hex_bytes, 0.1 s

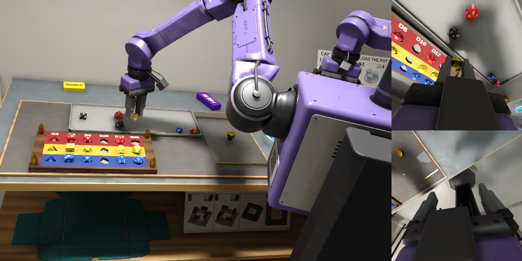R 449 405 963, 0 100 0, 99 0 -15, 94. L -81 578 1038, 0 100 1, 70 -1 71, 26. Base. Camera 1519, 10 50 86, 98 -19 0

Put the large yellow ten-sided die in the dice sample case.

8008008008008008000007997818068017FE9C3C5E800800800
